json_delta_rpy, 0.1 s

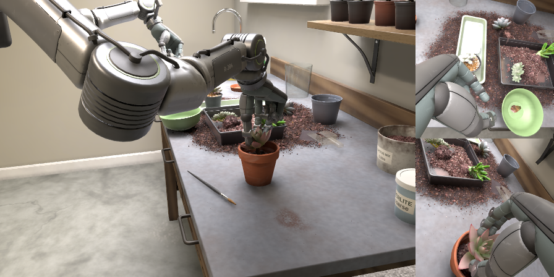R 517 -556 122, -2 2 -100, 99 14 -1, 47, tips 18 20 148, 28 79 149, 7 89 149, -12 51 67, -26 49 61. L 774 7 217, -55 -44 -71, -83 37 42, 9, tips 18 -37 148, 19 -75 149, 8 -52 88, -12 -48 78, -25 -47 71. Camera -209 -1045 451, 70 62 -36, 66 -75 -4

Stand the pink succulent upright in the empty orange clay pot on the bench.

{"right": {"position": {"x": -0.3, "y": 0.2, "z": -2.7}, "grip": 0.28}}
